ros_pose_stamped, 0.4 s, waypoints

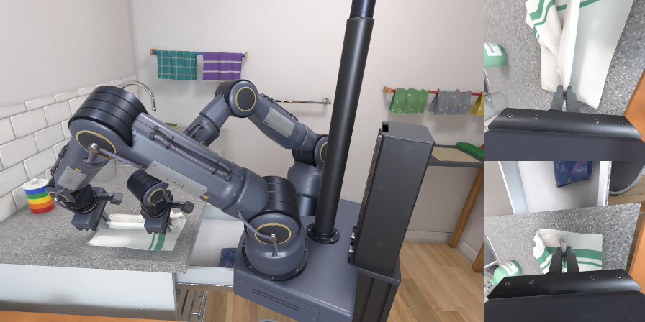R 398 149 948, 20 -45 -87, -35 80 -49, 7. L 571 222 947, 19 -46 -87, -35 79 -50, 6. Base. Camera -81 663 1451, 39 -83 -39, -90 -43 3
right_pose: {position: {x: 0.3976, y: 0.1489, z: 0.9481}, orientation: {x: -0.197, y: 0.947, z: -0.250, w: 0.052}}
right_gripper: {position: 0.0074}
left_pose: {position: {x: 0.5710, y: 0.2217, z: 0.9472}, orientation: {x: -0.198, y: 0.945, z: -0.255, w: 0.050}}
left_gripper: {position: 0.0060}
base: {forward: 0.0000, left: 0.0000, turn_left: 0.000}

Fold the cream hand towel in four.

right_pose: {position: {x: 0.3966, y: 0.1523, z: 0.9353}, orientation: {x: -0.198, y: 0.947, z: -0.248, w: 0.053}}
right_gripper: {position: 0.0056}
left_pose: {position: {x: 0.5698, y: 0.2246, z: 0.9341}, orientation: {x: -0.198, y: 0.944, z: -0.257, w: 0.049}}
left_gripper: {position: 0.0062}
base: {forward: 0.0001, left: -0.0001, turn_left: -0.001}
